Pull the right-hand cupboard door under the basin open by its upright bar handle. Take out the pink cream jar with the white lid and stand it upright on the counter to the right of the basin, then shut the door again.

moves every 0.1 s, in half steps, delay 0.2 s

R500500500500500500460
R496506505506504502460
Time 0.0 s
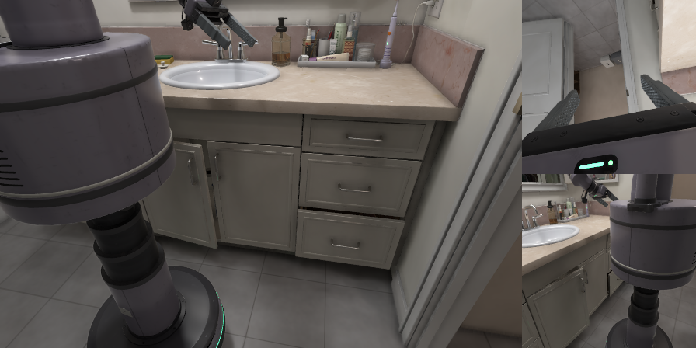C533 R490531451569557455549511587110e433419452

R489512514516508505460
R484520525531514508500
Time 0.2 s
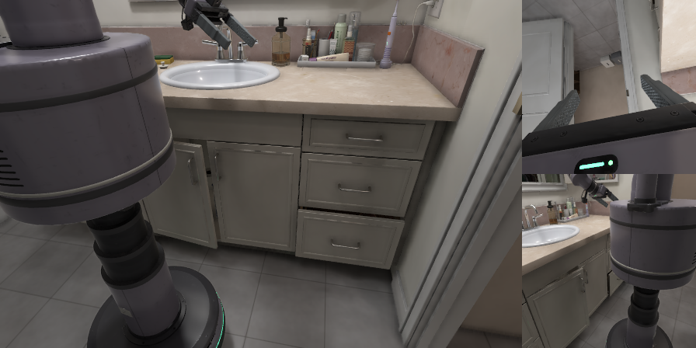C533 R490531451568557455549510587110e433419452

R479530532542520514460
R477532535547522517460
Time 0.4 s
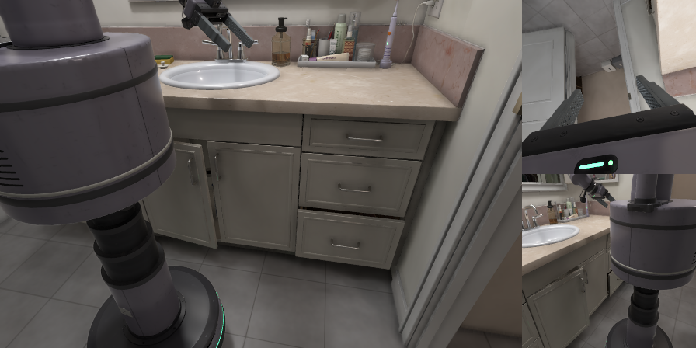C533 R488533453566562457552504585085e433418451

R476532539547522520463
R476530537548520523500
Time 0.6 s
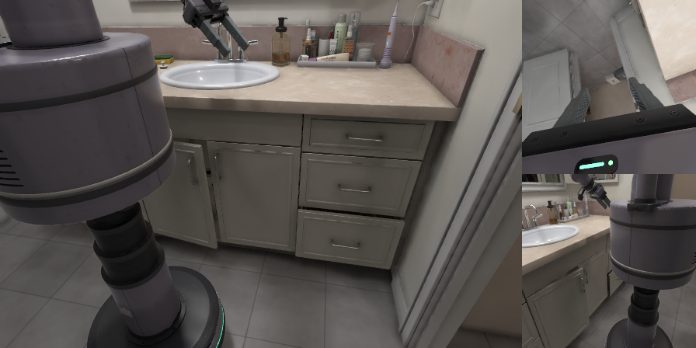C533 R486536457559572463559493581070e433416449

R475530534548518526500
R475532531546518529500
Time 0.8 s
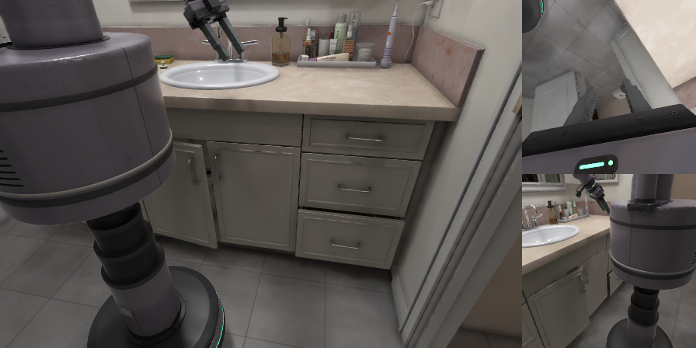C533 R483539461551581472566484574039e434414446

R473532530545518530500
R471530529547516530500
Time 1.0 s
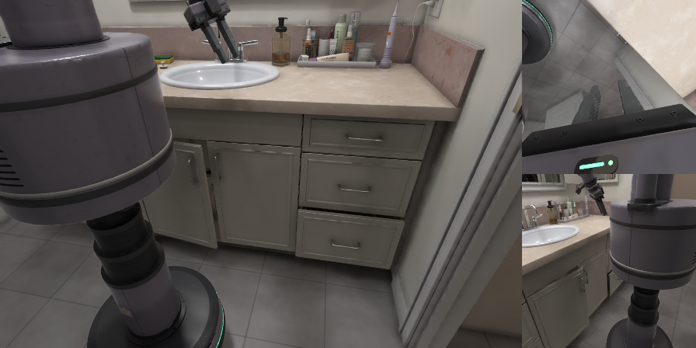C533 R480543464542589483572479566033e436412443

R471530526547514530500
R469532525546516532500
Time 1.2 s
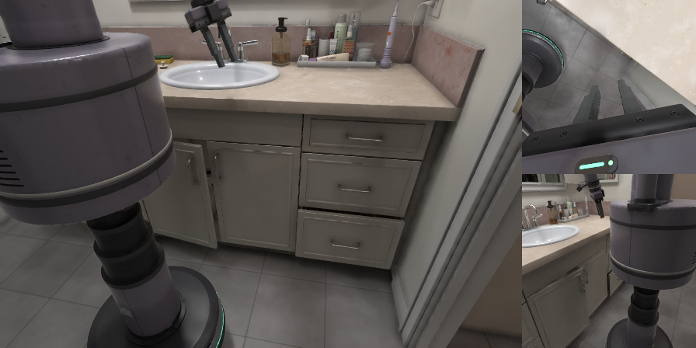C533 R477546468531595496579477557033e438411440

R465536524546518532500
R460542520545518530500
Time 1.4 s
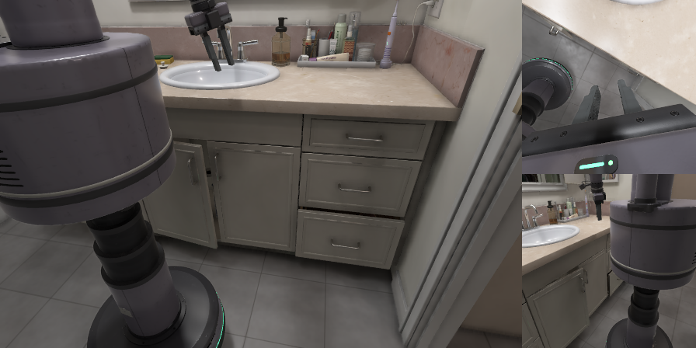C533 R474549470521597511584477548033e441410437

R458548516545520530500
R457556515543524529500
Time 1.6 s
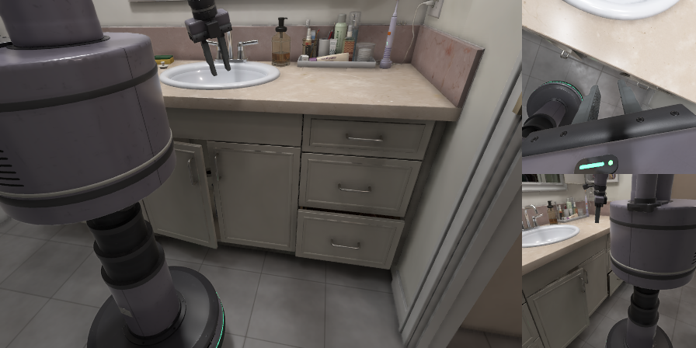C533 R471553473511596526590479538033e446411436

R453562513541528528500
R457564508535528526500
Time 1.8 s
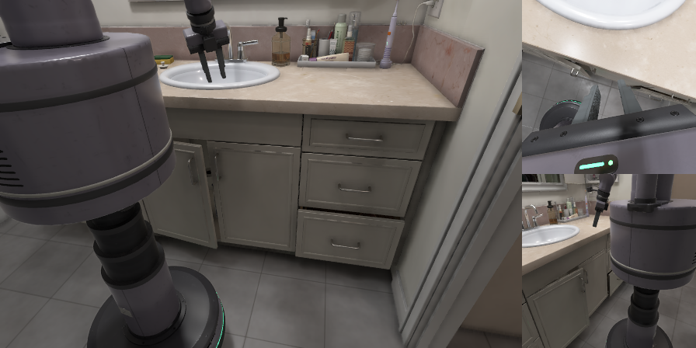C533 R466559475504592540595484527033e453416437

R466560505527526520500
R475550504521520515500
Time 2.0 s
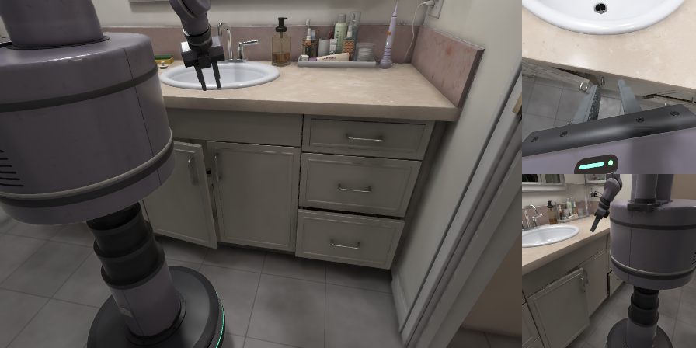C533 R461566477500585552598491515033e460425441

R483538503514512511500
R490524500508506506500
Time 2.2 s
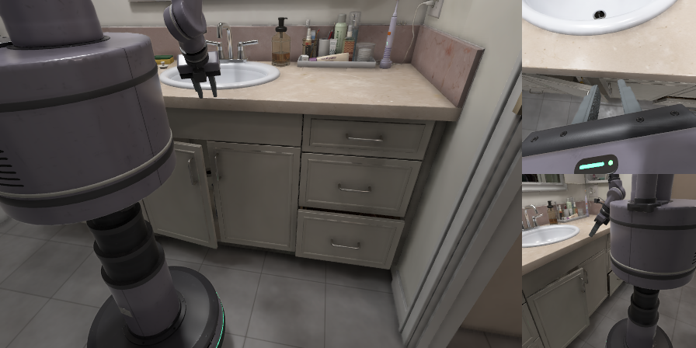C533 R458572477500581559600496505033e467436445

hold
R497502500
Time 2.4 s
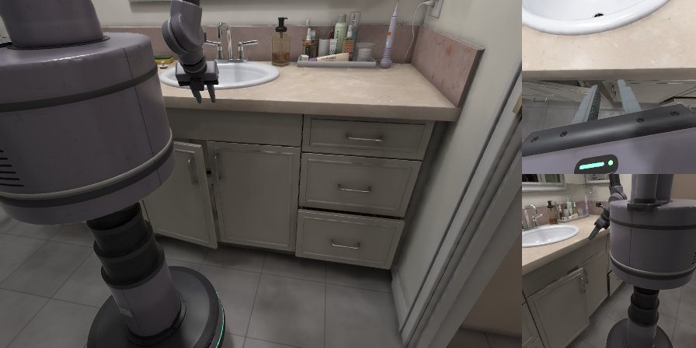C533 R457575478499578563600500502033e470444447

hold
R500502500
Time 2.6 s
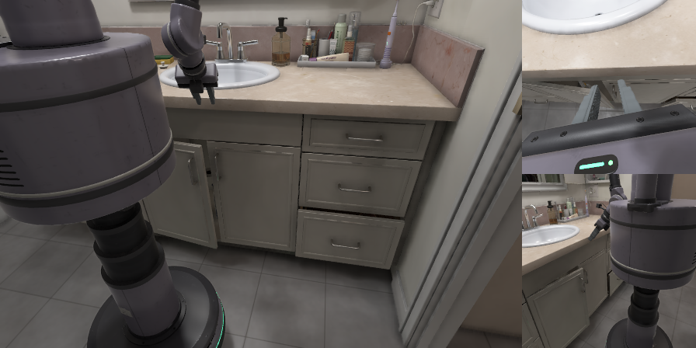C533 R456576478499577563600500501033e471446447

R500504500
R500510500e500512500
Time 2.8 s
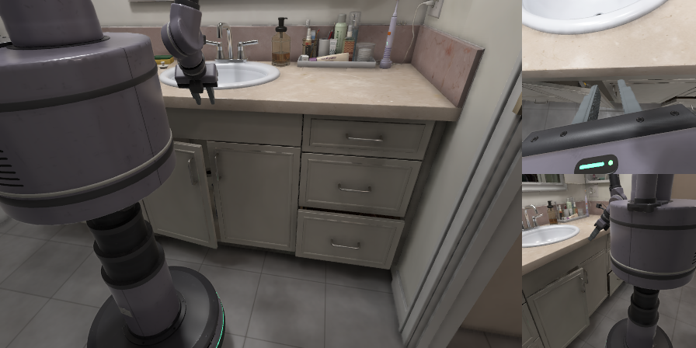C533 R456576478499577563600500501033e471446447

R500520500e500520500
R500530500e498530499
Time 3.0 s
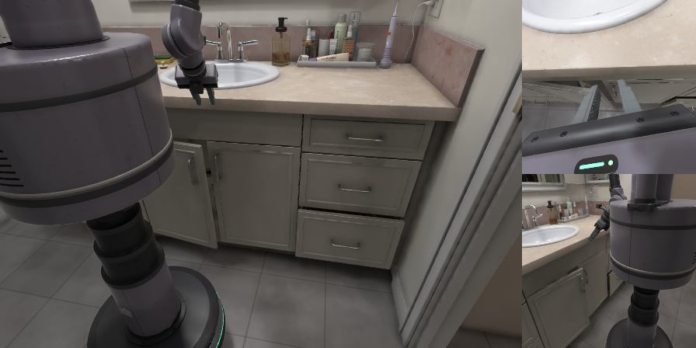C533 R456577478499577563600500501033e471446448

R500538500e500538500
R500546500e500548503
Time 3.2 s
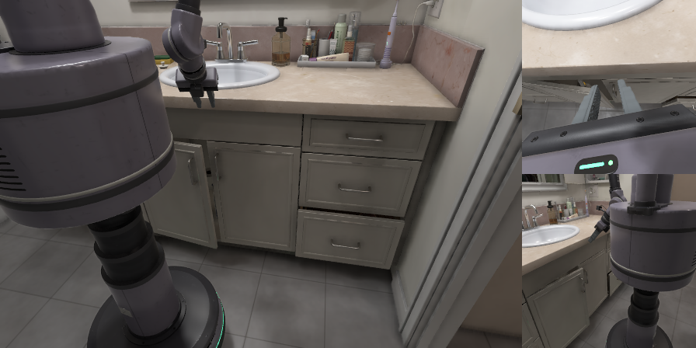C533 R456580478499577563600500501033e471449448

R500550500e502554504
R500546500e502548501
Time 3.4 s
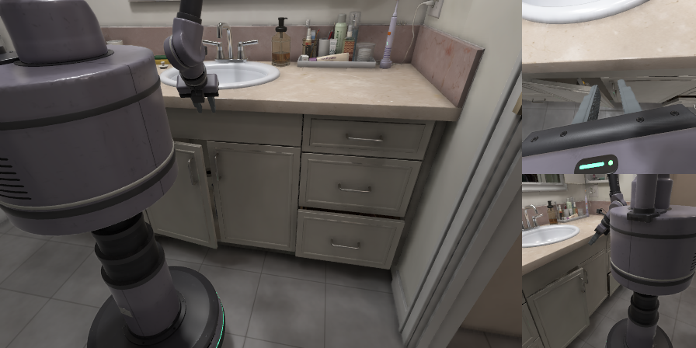C533 R456584478499577563600500501033e471453448

R500540500e500542500
R500536500e500538500
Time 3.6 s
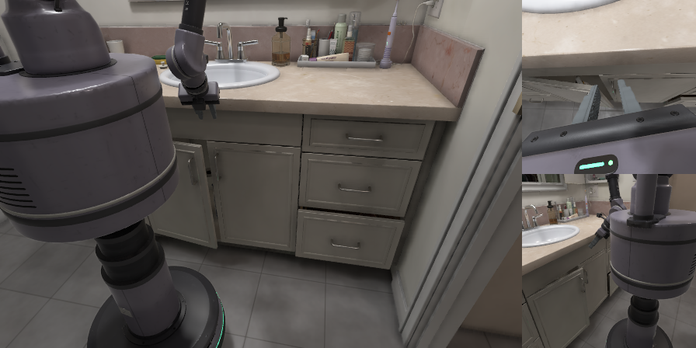C533 R456590478499577563600500501033e471459448

R500536500e500536500
R500536500e500536500
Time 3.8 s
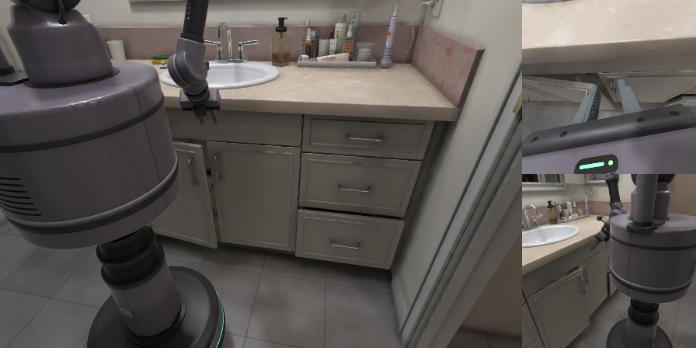C533 R456594478499577564600500501033e471463448

R500536500e500536500
R500532500e498534499
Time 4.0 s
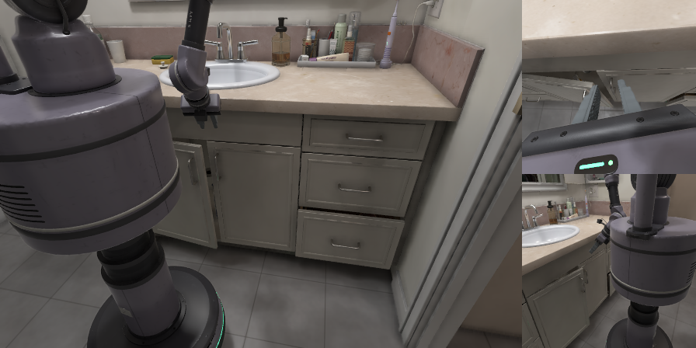C533 R456598478499577563600500501033e471467448

R500534500e498534499
R500538500e500540500
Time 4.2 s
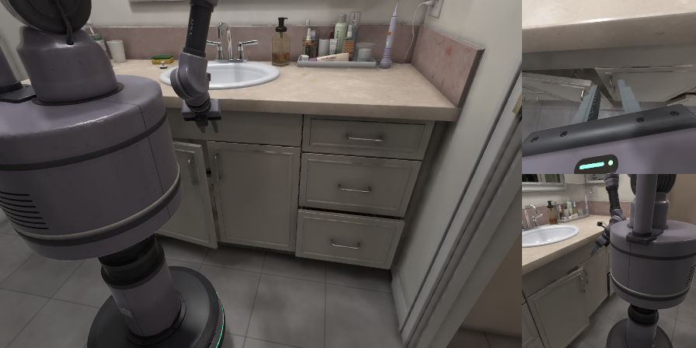C533 R456602478499577563600500501033e471471448

R500536500e500538500
R501534498e500536500
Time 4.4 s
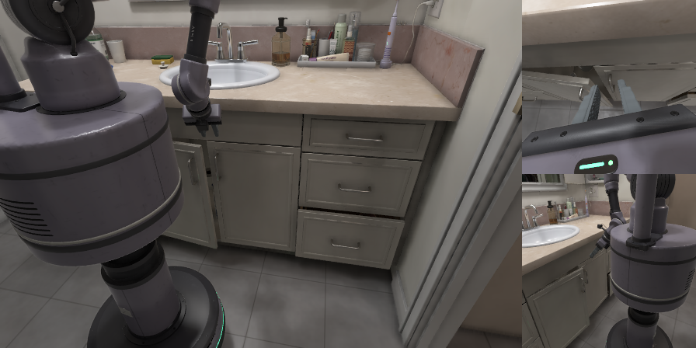C533 R456606478499577563600500501033e471475448

R501532498e498532499
R500536500e497538500
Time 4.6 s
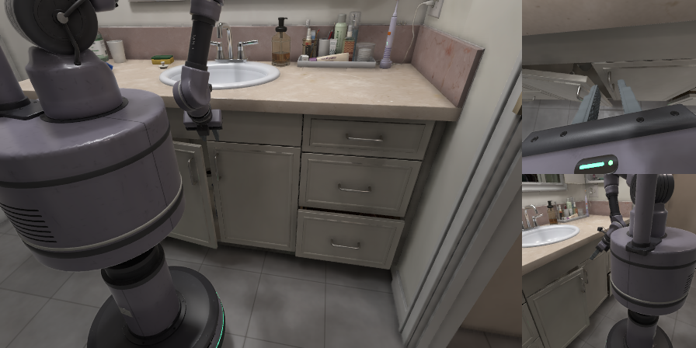C533 R456610478499577563600500501033e471479448

R500540500e499542502
R500538500e499538502
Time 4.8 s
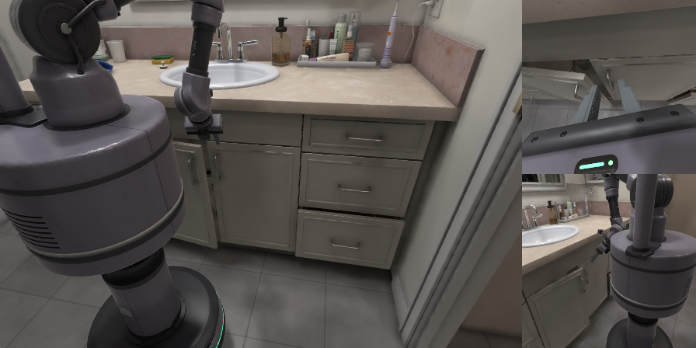C533 R457613478499577563600500501033e471482448

R500536500e500536500
R498536499e499536502
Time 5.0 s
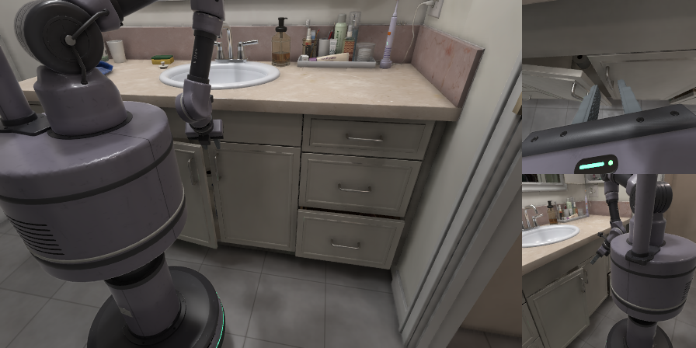C533 R457618478499577563600500501033e471487448

R500534500e498536499
R500538500e500538500
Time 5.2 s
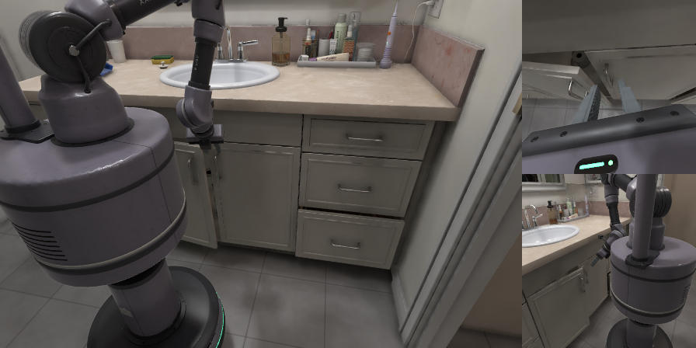C533 R456622478499577563600500501033e471491448

R500538500e500540500
R500536500e499536502
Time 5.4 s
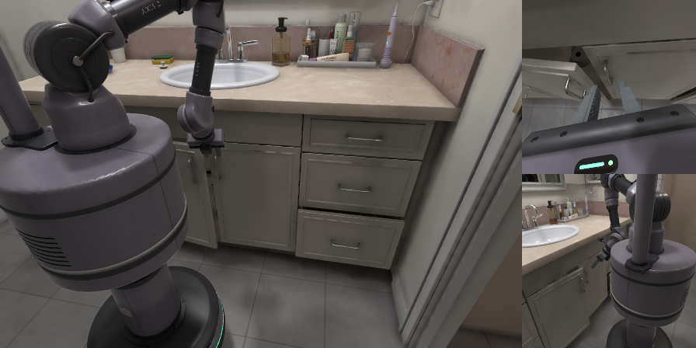C533 R456626478499577563600500501033e471495448

R500530500e498530499
R500520500e495520496
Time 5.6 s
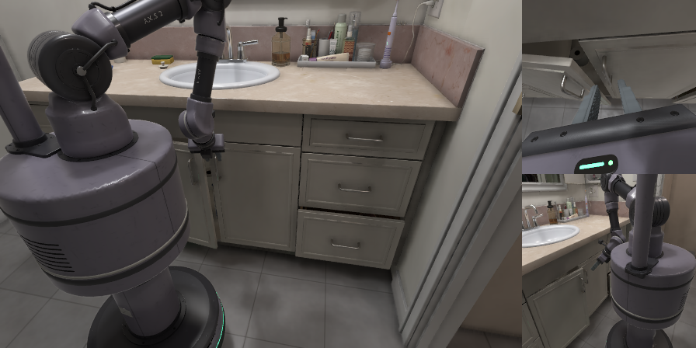C533 R456630478499577563600500501033e471499448

R500510500e495510496
hold
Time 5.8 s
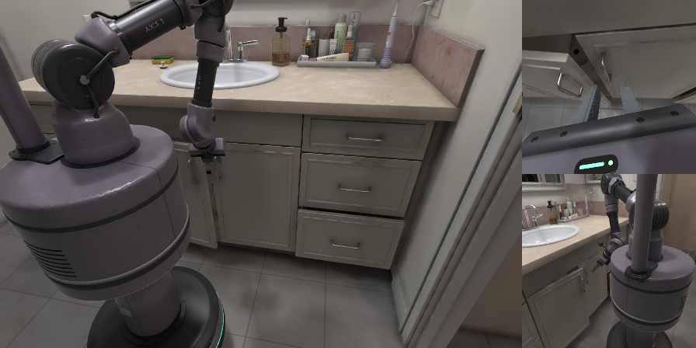C533 R456633478499577563600500501033e471502448

hold
hold
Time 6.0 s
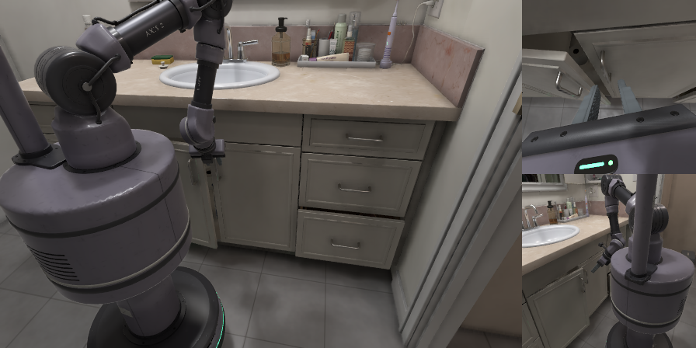C533 R456633478499577563600500501033e471503447

R500502500
hold
R498512509
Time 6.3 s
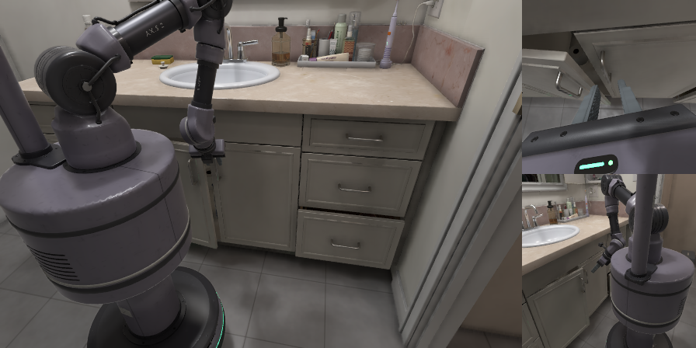C533 R456633478499577563600500501033e471503447

R498528523
R497542538
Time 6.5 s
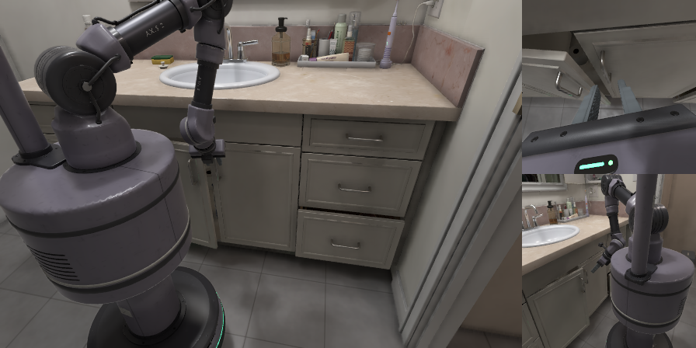C533 R456634478499577563600500501033e471503447

R496550546500502500500
R496552546
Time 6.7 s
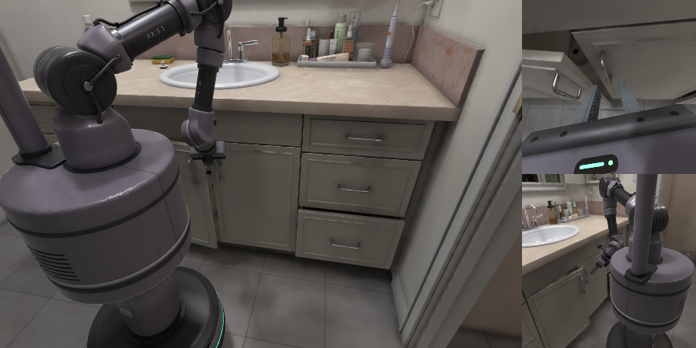C533 R456638481499577563600500501033e470506450

R495548541
R496538532501500498500
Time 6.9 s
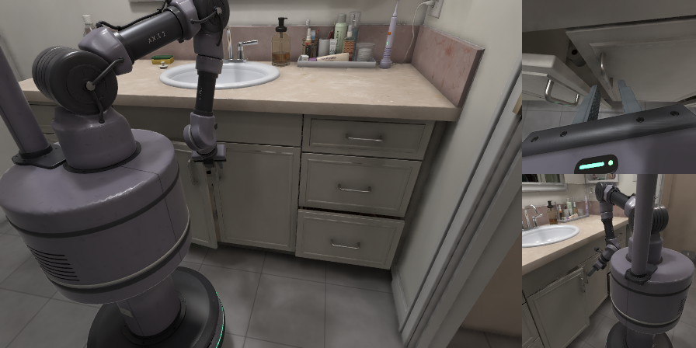C533 R456643486499577563600500501033e467511454

R498528526
R499516514
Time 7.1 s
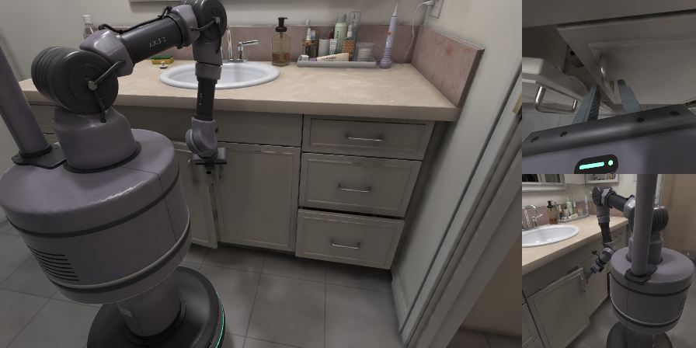C533 R455648491499577564600500501033e465516458

R499506504
hold
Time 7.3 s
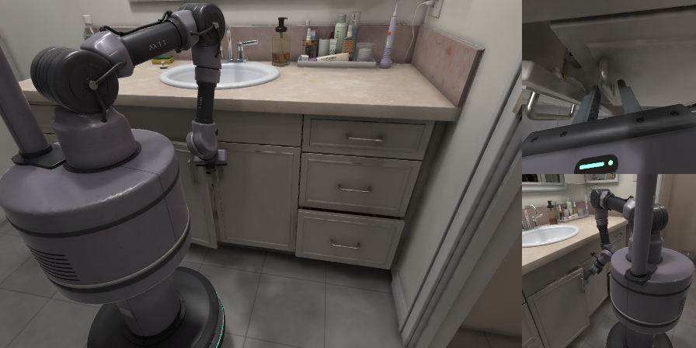C533 R455651493500577564600500501033e463519460

hold
R502500501500500500467
hold
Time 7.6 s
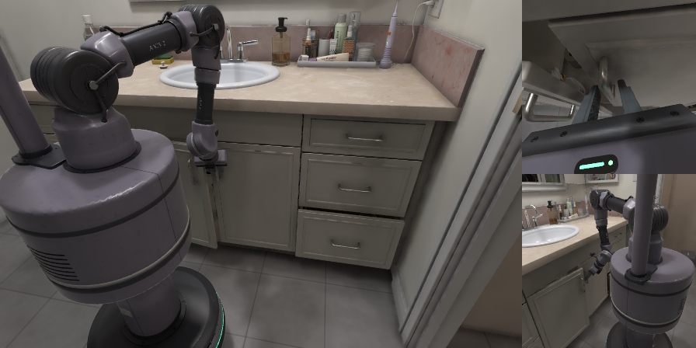C533 R455651493500577564600500501033e463520461

R500500500
hold
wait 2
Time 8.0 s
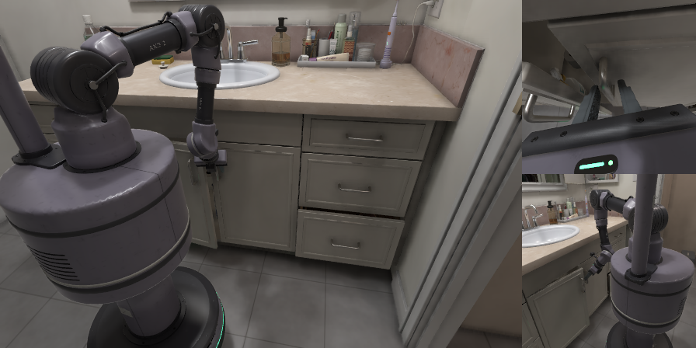C533 R455651493500577564600500501033e463520461

hold
hold
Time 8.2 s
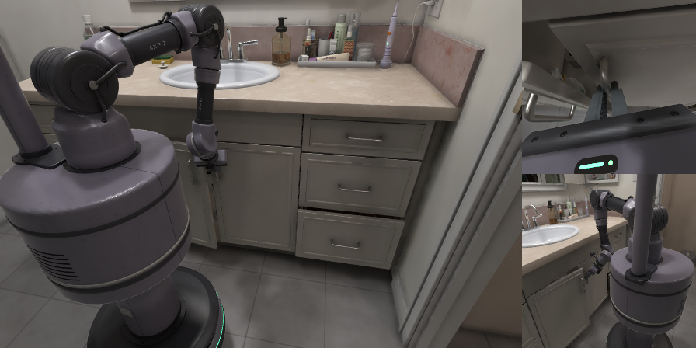C533 R455651493500577564600500501010e463520461

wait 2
R501500488
R499500474
R500500450500498500500
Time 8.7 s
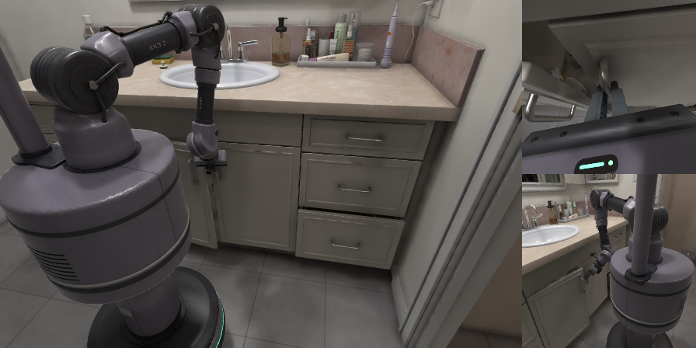C533 R455651493499577564600500501010e463520461

R499500430500494500500
R505502412498492499500
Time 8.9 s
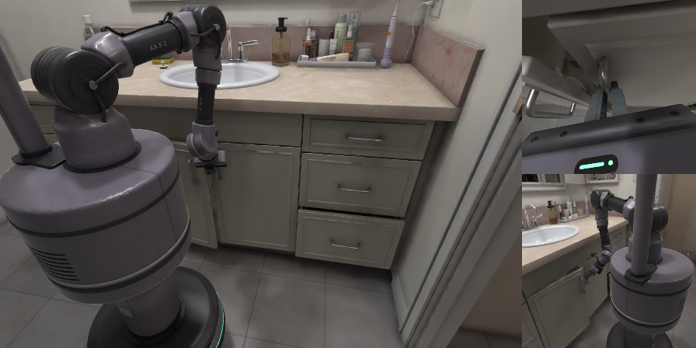C533 R454651491499577564600500501010e464521460

R512502399498490499500
R520502395498488499500
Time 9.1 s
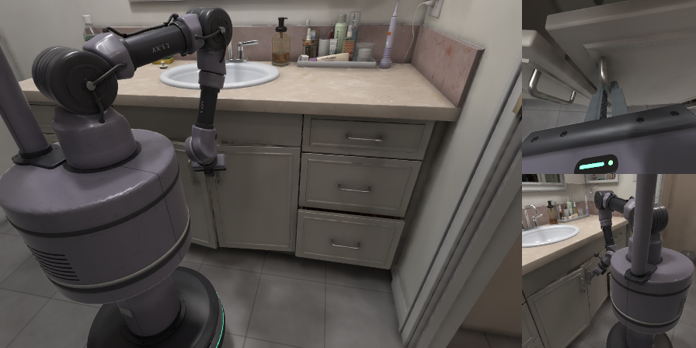C533 R454651484498577564600500503010e470522455

R526502397498486499500
R535502399497486500500
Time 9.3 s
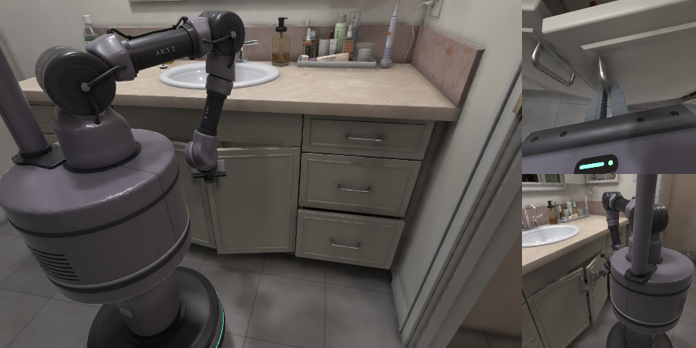C533 R455651473495577564600500508010e479524446

R541502401497486500500
R548502404497484500500
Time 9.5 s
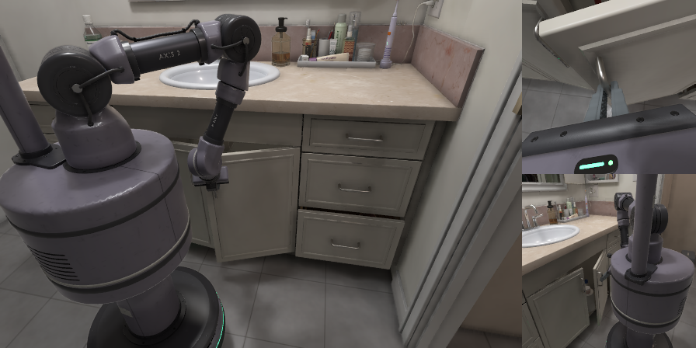C533 R457651462491576564599500514010e489525431

R555502409497484500500
R562502412496484499500
